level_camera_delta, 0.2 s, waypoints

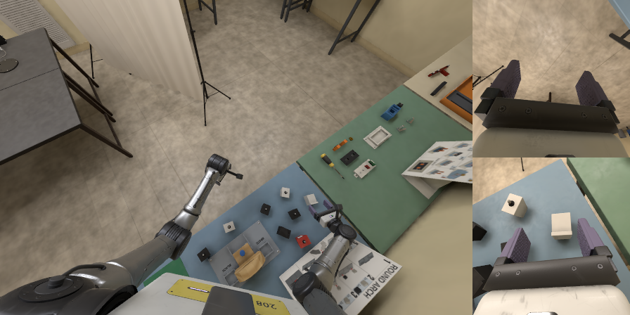R 444 887 76, -26 56 78, 95 1 31, 80. L -74 819 232, 3 100 1, -53 2 -85, 94. Base. Head 10 68. Camera 1803, 0 93 37, 100 0 0

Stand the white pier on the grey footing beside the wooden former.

R510514515499509499500 L500500500 B500500500
